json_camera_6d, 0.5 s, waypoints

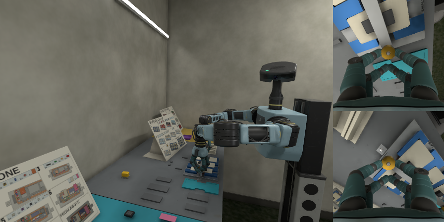R 266 280 1285, -2 99 15, 41 14 -90, 21, tips 18 -18 130, 19 19 131, -19 5 126, -19 -5 126. L 182 322 1003, -2 99 14, 79 10 -61, 20, tips 19 18 130, 19 -19 131, -19 -5 127, -19 5 127. Base. Camera 521, 2 -99 -15
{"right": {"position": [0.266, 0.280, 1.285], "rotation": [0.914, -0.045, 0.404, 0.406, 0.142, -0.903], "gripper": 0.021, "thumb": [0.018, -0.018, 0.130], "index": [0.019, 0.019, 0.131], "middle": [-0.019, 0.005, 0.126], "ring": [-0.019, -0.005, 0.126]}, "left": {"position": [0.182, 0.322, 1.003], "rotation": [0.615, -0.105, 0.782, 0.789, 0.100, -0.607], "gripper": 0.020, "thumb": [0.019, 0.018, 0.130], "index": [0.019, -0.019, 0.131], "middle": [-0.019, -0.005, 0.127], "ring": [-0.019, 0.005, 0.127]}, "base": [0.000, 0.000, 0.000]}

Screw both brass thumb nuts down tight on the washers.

{"right": {"position": [0.265, 0.278, 1.299], "rotation": [0.938, 0.070, -0.339, -0.346, 0.134, -0.929], "gripper": 0.006, "thumb": [0.018, 0.013, 0.112], "index": [0.019, -0.027, 0.098], "middle": [-0.019, -0.026, 0.101], "ring": [-0.019, 0.026, 0.101]}, "left": {"position": [0.173, 0.319, 1.016], "rotation": [0.990, -0.003, 0.143, 0.142, 0.147, -0.979], "gripper": 0.006, "thumb": [0.019, -0.014, 0.112], "index": [0.019, 0.026, 0.098], "middle": [-0.019, 0.028, 0.100], "ring": [-0.019, -0.028, 0.099]}, "base": [0.000, 0.000, -0.001]}
